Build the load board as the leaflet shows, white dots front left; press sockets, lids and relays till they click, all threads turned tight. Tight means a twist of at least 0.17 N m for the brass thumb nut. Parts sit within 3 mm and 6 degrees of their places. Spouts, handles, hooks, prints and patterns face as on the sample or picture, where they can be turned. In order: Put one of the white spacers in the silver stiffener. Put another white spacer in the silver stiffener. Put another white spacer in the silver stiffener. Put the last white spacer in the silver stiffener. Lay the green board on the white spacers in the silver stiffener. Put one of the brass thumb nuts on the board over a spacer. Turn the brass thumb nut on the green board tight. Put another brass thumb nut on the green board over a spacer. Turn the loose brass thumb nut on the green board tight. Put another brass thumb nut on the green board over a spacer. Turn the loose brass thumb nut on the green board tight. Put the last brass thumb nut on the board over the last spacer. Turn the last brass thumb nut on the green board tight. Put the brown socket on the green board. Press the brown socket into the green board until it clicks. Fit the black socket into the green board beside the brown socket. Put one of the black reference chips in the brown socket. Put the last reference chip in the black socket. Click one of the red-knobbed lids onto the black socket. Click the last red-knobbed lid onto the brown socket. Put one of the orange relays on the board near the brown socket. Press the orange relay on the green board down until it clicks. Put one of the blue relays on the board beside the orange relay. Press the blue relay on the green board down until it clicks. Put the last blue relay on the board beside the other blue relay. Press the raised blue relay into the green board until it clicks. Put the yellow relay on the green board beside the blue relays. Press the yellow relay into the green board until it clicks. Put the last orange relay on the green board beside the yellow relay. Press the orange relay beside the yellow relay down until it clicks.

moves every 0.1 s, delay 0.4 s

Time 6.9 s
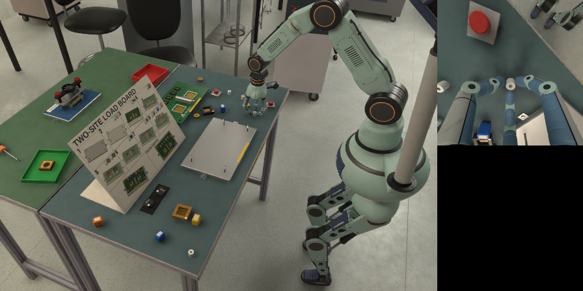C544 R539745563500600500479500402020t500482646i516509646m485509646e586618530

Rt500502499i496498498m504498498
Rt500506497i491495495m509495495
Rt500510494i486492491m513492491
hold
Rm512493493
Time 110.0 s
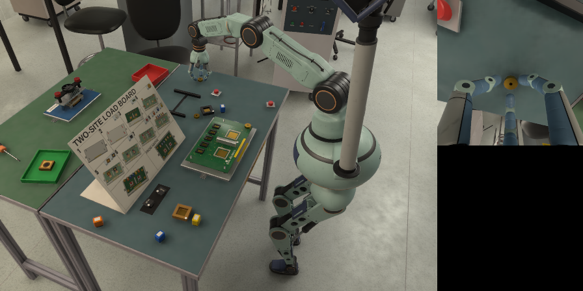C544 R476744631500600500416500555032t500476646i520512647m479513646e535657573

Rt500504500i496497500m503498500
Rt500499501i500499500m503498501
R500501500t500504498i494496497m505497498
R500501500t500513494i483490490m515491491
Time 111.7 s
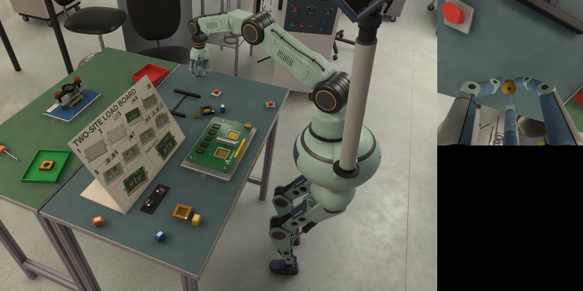C544 R477734628500600500411500545020t500482646i514508646m484509646e537646568

R514499457500457499500
R513500457500458499500
R513500458499458499500
R514499457499457499500
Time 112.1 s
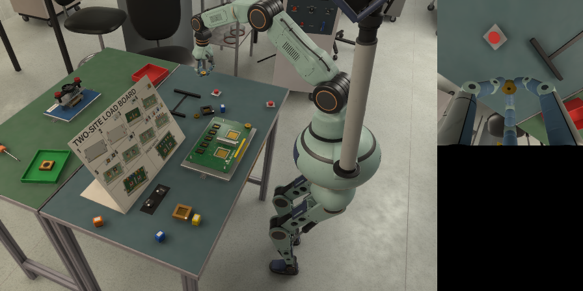C544 R482727612499600500400499493019t500482646i514508646m484509645e542628557

R514499458499458500500
R513500458499458500500
R513500458500458500500
R513500457500458500500
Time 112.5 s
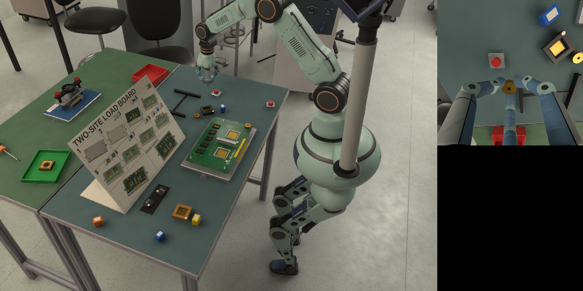C544 R488727593500600500425500434019t500482646i514508646m484509645e547617547

R514499457500458499500
R514499458500458499500
R513500459499458500500
R512501461499460500500
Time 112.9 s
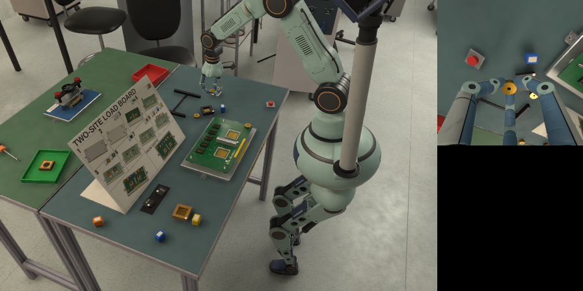C544 R494727574499600500480500402019t500482646i514508646m484509645e552609537

R512502463499463499500
R510503469499470499500
R507504477500477500500
R505505485500485500500t500520489i477487485m523486485
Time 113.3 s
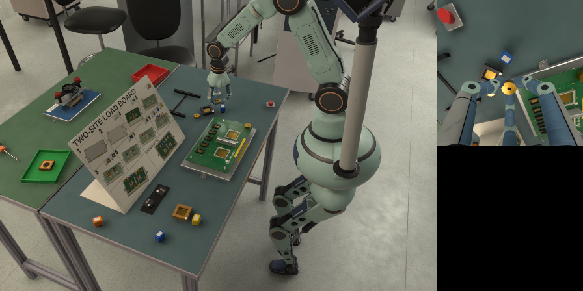C544 R500728555499600500543500410019t500482646i514508646m484509645e557604529

R503506492499491500500t500516492i482490490m518489489
R501504497
hold
Ri482489489
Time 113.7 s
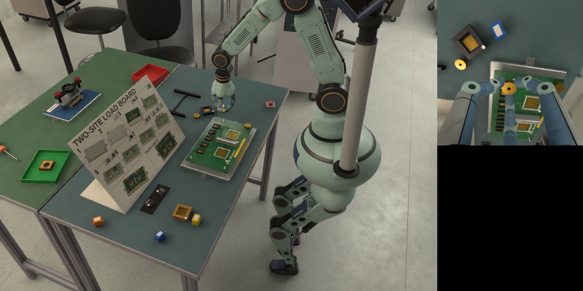C544 R504729542500600500577500437019t500482646i514508646m484509645e559602525

hold
hold
hold
hold
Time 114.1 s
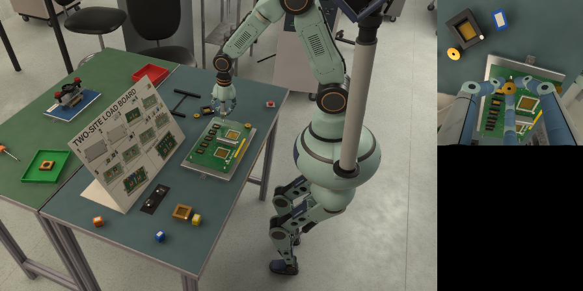C544 R504731541500600499579500439020t500482646i514508646m484509646e559603525

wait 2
R500501500
R501503500
R501505500
R501506500
R501505499
R501505499
R501505500
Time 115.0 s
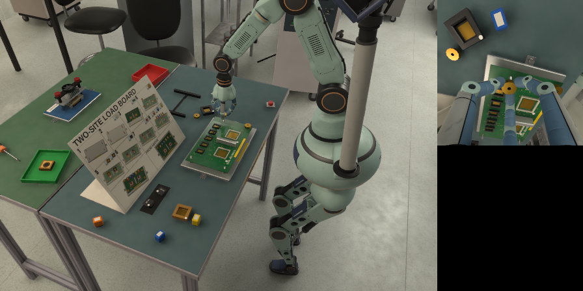C544 R504732541500600499579500439020t500482646i514508646m484509646e558603525

R500505500
R500505500
R500506500
R500505500
